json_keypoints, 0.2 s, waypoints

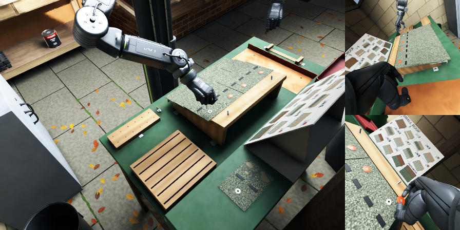R 494 -213 977, 19 -1 -98, 94 27 18, 9, tips 15 24 91, 15 53 92, 5 37 55, -8 35 49, -18 35 44. L 388 303 1020, 0 0 -100, -51 86 0, 8, tips 14 -25 90, 15 -54 92, 5 -36 62, -9 -34 55, -18 -33 50. Base. Camera 899 -661 1625, -53 37 -76, 64 76 -8
{"right": {"points": [471.0, -212.6, 1094.3, 480.2, -217.2, 973.9, 507.2, -209.3, 979.1], "thumb": [14.9, 23.9, 90.6], "index": [14.7, 52.9, 91.9], "middle": [5.3, 37.4, 54.9], "ring": [-8.1, 34.7, 48.8], "little": [-18.2, 34.8, 44.1]}, "left": {"points": [389.0, 303.3, 1140.3, 381.4, 315.0, 1020.4, 395.4, 291.3, 1020.3], "thumb": [14.4, -25.1, 90.4], "index": [14.7, -53.9, 91.9], "middle": [5.4, -36.4, 62.0], "ring": [-8.7, -33.7, 55.3], "little": [-17.8, -32.6, 49.7]}, "base": [0.0, 0.0, 0.000]}

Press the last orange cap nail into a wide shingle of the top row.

{"right": {"points": [479.0, -202.6, 1084.9, 491.8, -206.0, 965.2, 510.7, -200.3, 968.7], "thumb": [15.3, 27.7, 88.8], "index": [15.1, 49.1, 90.3], "middle": [5.4, 37.5, 54.9], "ring": [-8.1, 34.8, 48.8], "little": [-18.0, 34.9, 44.0]}, "left": {"points": [388.8, 303.4, 1140.3, 381.2, 315.0, 1020.3, 395.2, 291.3, 1020.3], "thumb": [14.5, -25.1, 90.4], "index": [15.4, -54.1, 91.9], "middle": [5.4, -36.6, 61.9], "ring": [-8.8, -34.3, 55.0], "little": [-17.4, -32.5, 49.6]}, "base": [-0.1, -0.1, 0.000]}
